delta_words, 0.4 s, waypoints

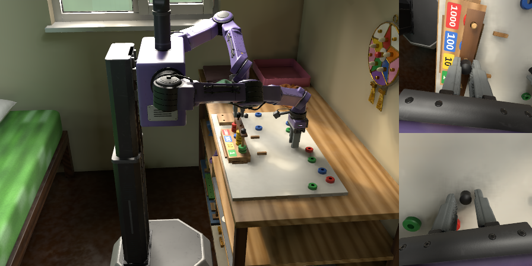R 412 881 1522, 0 100 0, -9 0 100, 32. L 168 757 1550, 0 100 0, 100 0 9, 19. Base. Camera 920, 0 48 88, 100 0 0

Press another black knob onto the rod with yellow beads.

R down 8 tipaway 0 L down 12 tipaway 0 close 19
